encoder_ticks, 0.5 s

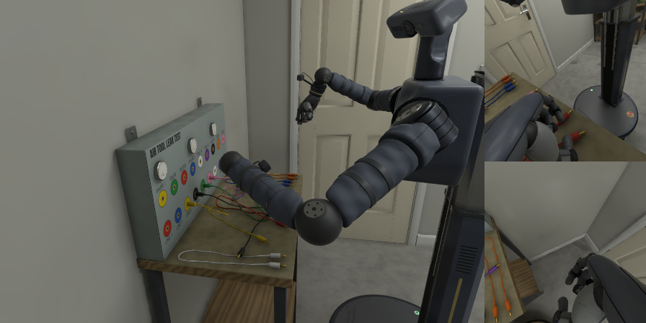R joints 55 70 -35 119 79 -96 91, 466 -303 1050, -8 52 -85, 70 -58 -42, 11, tips 17 28 106, 17 66 108, 6 43 74, -10 40 66, -22 39 60. L joints 49 47 -49 92 106 -105 -61, 410 234 900, -34 12 -93, 34 94 0, 12, tips 17 -29 106, 17 -68 107, 7 -43 75, -10 -40 66, -22 -39 59. Torso joints 682. Base. Camera 170 988 1369, 40 -85 -35, -91 -41 -5
2679,2847,1650,3404,2948,950,3080,11,17,28,106,17,66,108,6,43,74,-10,40,66,-22,39,60,2605,2583,1496,3096,3253,853,1359,12,17,-29,106,17,-68,107,7,-43,75,-10,-40,66,-22,-39,59,682,0,0,2048

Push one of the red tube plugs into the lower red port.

2680,2847,1650,3403,2948,950,3080,11,17,29,107,17,65,108,6,43,74,-10,40,66,-21,39,60,2606,2582,1495,3100,3252,854,1356,13,18,-29,107,17,-66,108,6,-43,74,-10,-40,66,-21,-39,60,681,0,0,2048
